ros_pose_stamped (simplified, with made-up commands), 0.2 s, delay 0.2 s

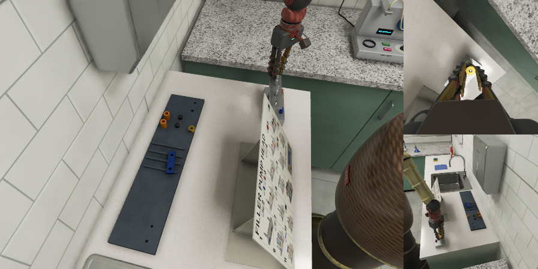R 479 -333 130, 0 0 -100, -63 -77 0, 24. Base. Camera 480 479 779, 21 -56 -81, -94 -33 -1
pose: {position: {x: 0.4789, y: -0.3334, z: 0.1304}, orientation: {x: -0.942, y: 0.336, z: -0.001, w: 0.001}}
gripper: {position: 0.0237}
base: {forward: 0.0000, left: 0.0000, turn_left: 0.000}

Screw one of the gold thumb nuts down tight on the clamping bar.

pose: {position: {x: 0.4782, y: -0.3335, z: 0.1305}, orientation: {x: -0.863, y: 0.506, z: 0.000, w: 0.001}}
gripper: {position: 0.0180}
base: {forward: -0.0001, left: 0.0000, turn_left: 0.000}
